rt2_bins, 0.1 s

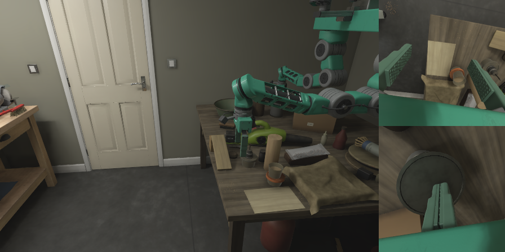R 43 -766 174, -8 -30 -95, -25 -92 31, 0. L 593 325 317, 0 0 -100, 0 -100 0, 104. Base. Camera 770 1097 771, 3 -91 -42, -100 -2 -3

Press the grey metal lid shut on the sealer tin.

0 128 129 126 128 128 128 255 128 128 128 128 128 128 0 128 128 128
